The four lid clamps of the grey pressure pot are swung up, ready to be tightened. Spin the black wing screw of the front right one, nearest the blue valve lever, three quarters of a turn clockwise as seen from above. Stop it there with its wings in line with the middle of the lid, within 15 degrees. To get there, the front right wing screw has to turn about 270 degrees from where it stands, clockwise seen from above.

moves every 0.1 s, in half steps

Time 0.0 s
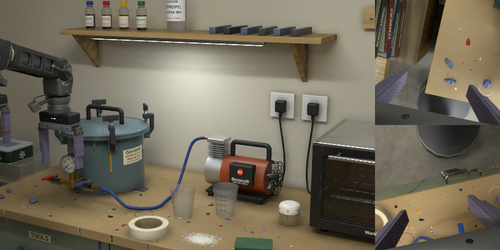C513 R411623650500600500413500549110e376539575 L338623724500600500587500451110e293548652

R499498499 L499498499
R499492499 L499492499
R499480499e500482500 L499480499e500482500
R499464496e500464500 L499464499e500464500
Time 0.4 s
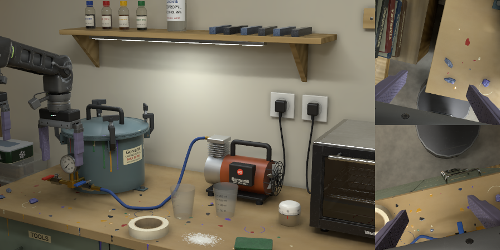C513 R411620650500600500413500549110e376538575 L338620724500600500587500451110e293547652

R499458496e499456501 L499458499e501456501
R499464499e500460503 L499464499e501460501
R499476499e498474504 L499476499e501474501
hold
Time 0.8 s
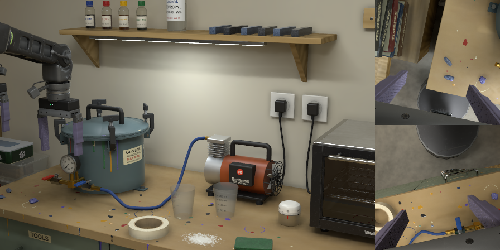C513 R411613650500600500413500549110e376529575 L338614724500600500587500451110e293538652

hold
hold
hold
hold
R501490504506488497460
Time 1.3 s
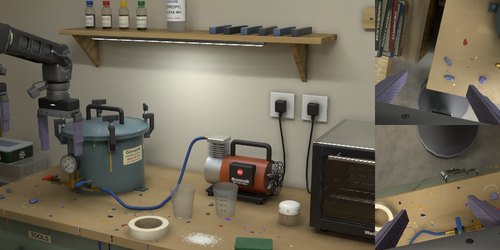C513 R411614650500600500413500549110e376529575 L338614724500600500587500451110e293538652

R507478513512472492460
R515462527519450485460e537504460
R520450539522432479500e519504468
R524448549519422477460e500500486
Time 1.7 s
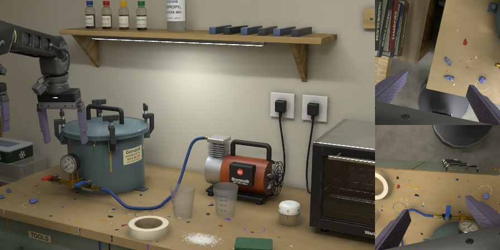C513 R414606656507599514401505515097e382530567 L338613724500600500587500451110e293538652

R527450555515420472460e497500503
R528456556509424472460e489498521 L499498499
R528462559504426472461
R531466562497426473500
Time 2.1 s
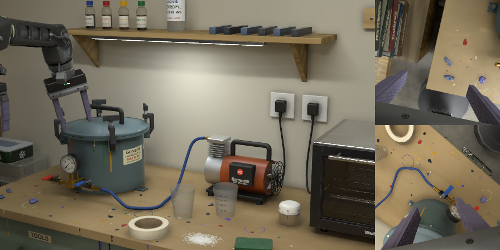C513 R420597669515595527413526459061e380530571 L338613724500600500587500451110e293538652

R530472565492422474500
R532478569491420476500
R535482569491420476500
R535488569490422474500
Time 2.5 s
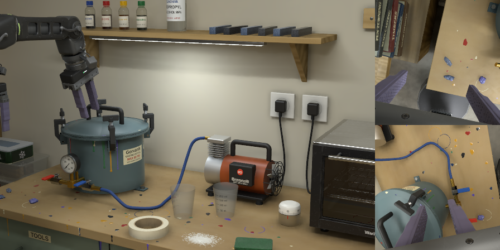C513 R428592684515595529457533416040e378532590 L338613724500600500587500451110e293538652

R533494570490422474500
R530500565491426476500
R528504556492436480500
R521502540493452484500
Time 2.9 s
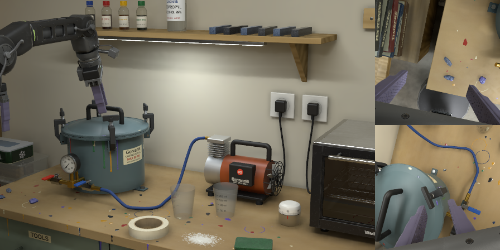C513 R434592697516594529507528404040e383540606 L338613724500600500587500451110e293538652

R512502524498468489500
R505500511500484494500
R500498503
hold
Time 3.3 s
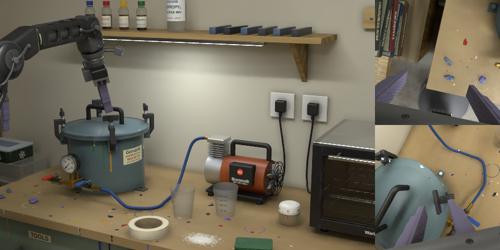C513 R437592702516594529529524407040e385543610 L338613724500600500587500451110e292538652

hold
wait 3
R499496496
Re493500504
hold
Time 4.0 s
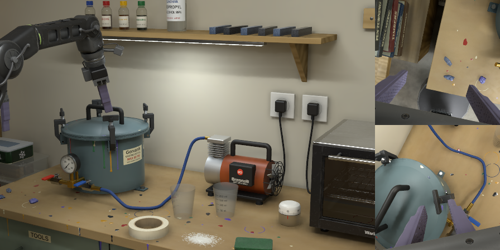C513 R437592702516594530528524407040e384543609 L338613724500600500587500451110e293538652

hold
hold
R501504501496500501497
R503510506494500503496
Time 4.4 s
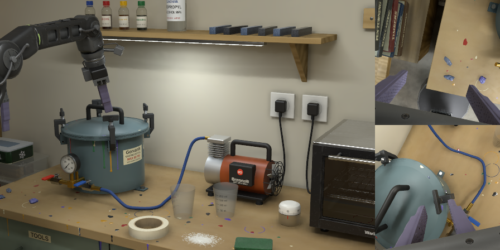C513 R437592702516595528528523407040e384544611 L338613724500600500587500451110e293538652

R504520507493502504500
R504524507493502504500
R504524507
R504520504499500501497
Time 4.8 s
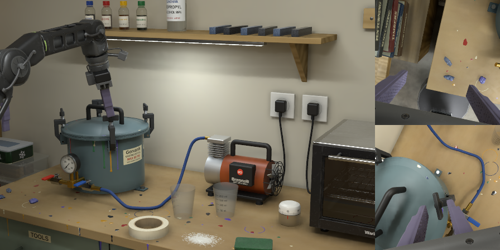C513 R438598704513596524527520406036e387549617 L338613724500600500587500451110e293538652

R501512501
R500506500501500501497
R499504499
R500500497501500499497
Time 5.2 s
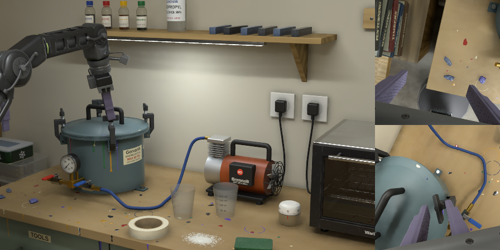C513 R439600705512596524527520406030e387549617 L338613724500600500587500451110e293538652

hold
R497498497500500500497
hold
R499498499500500500497
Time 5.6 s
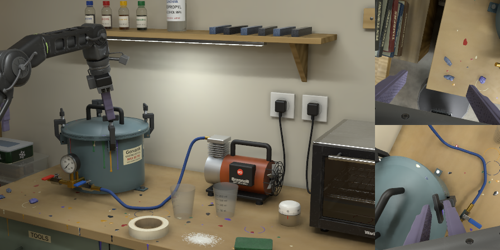C513 R439600705513596524527520406024e387549617 L338613724500600500587500451110e293538652

hold
R500498497500500500497
hold
R497498497500500500497
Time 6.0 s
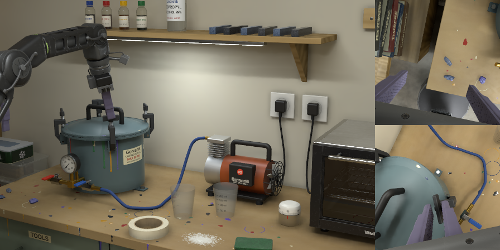C513 R439600705513596524527520406018e387549617 L338613724500600500587500451110e293538652

hold
R500498497500500500497
R500500497
R500500497500500500497
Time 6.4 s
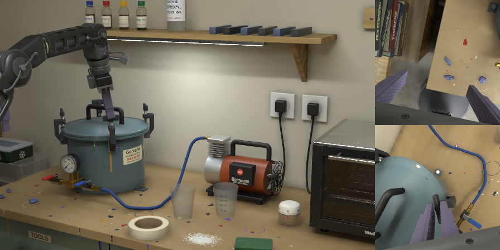C513 R439600705513596524527520406012e387549617 L338613724500600500587500451110e293538652

hold
R499498499500500500497
hold
hold
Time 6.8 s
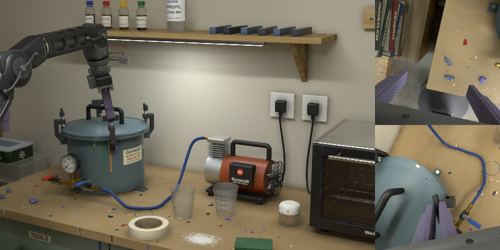C513 R439600705513596523527519406009e387550618 L338613724500600500587500451110e293538652

hold
R499498499503514503500
R499498499507534507500
R499498499511562514500
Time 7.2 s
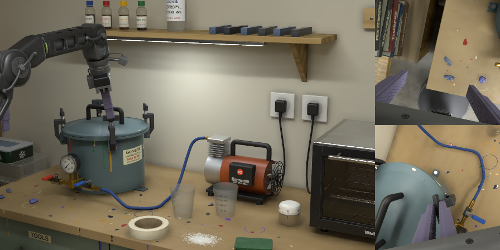C513 R439600705513596523515521403009e387549617 L338613724500600500587500451110e293538652

R497498500513588523500
R496498501516600526500
R497498503516602526500e488506511
R497498503516602526500
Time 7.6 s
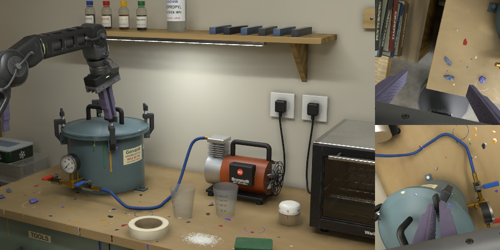C513 R439600705514596523445526421009e385550619 L338613724500600500587500451110e293538652

R497498503516602526500
R497500500516602526500
R499502499516602526500
R499502499516600526500e487506512
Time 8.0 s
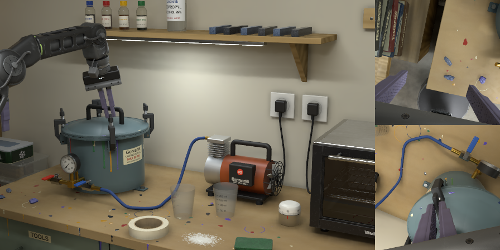C513 R439599705513596524402517486008e383551620 L338613724500600500587500451110e293538652

R499504499513600526500
R499504499513602526500
R499504499513602526500e499500501
R500504500515602525500
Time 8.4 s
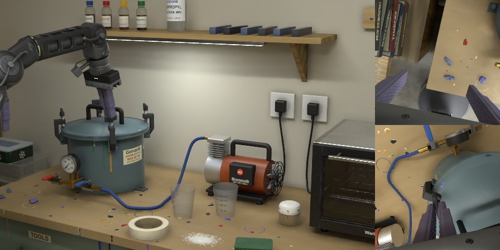C513 R439599705513596524419497559008e381552622 L338613724500600500587500451110e293538652

R500504500513602526500e504504499
R500504500515602527500
R499504499515602527500
R499504499515602525500e500500500
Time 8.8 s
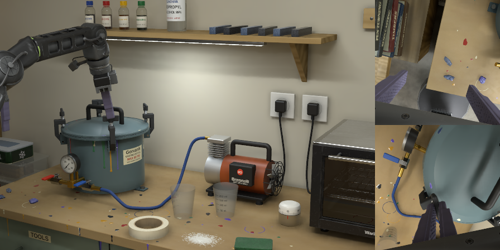C513 R439600705513596523495477597009e381552622 L338613724500600500587500451110e293538652

R499502501515602525500
R499502501516602526500e501500499
R499500501516602526500
R500500500516602526500e501498499
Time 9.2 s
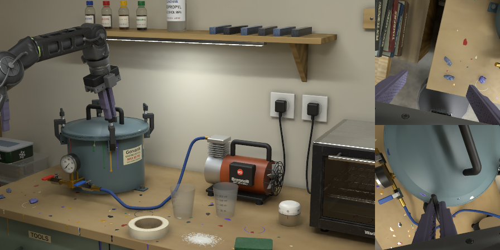C513 R439600705513596523561474575009e381552622 L338613724500600500587500451110e293538652

R500502500515596525500
R500504500512572519500
R500504500508546512500
R500504500503522506500
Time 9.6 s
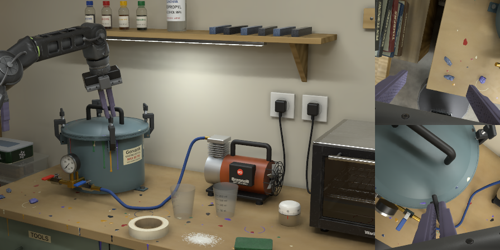C513 R439600705513596524594480527008e380552623 L338613724500600500587500451110e293538652

R500506500501506501500
hold
hold
R500498497500500500500
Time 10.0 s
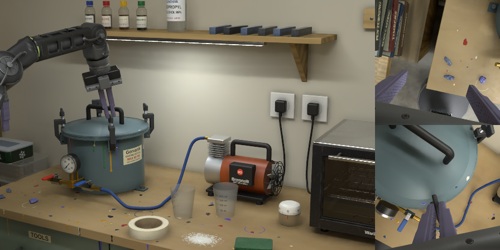C513 R439600705513596523594481526008e380552623 L338613724500600500587500451110e293538652

hold
hold
hold
R499498499501500499512
hold
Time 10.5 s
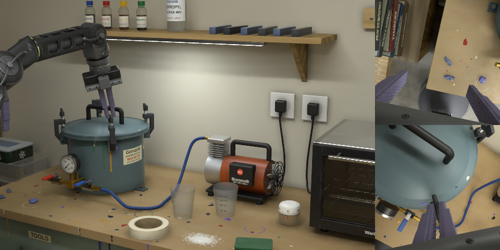C513 R439600705513596523595481526008e380552623 L338613724500600500587500451110e293538652

hold
hold
hold
R500500497
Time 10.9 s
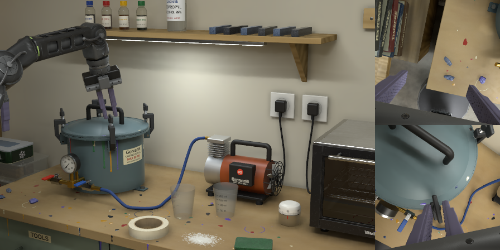C513 R439600705513596524594480526020e380552622 L338613724500600500587500451110e293538652

R500500497500500500540
R499494496
R496488493e510490488
R492474483503500500500e504476475
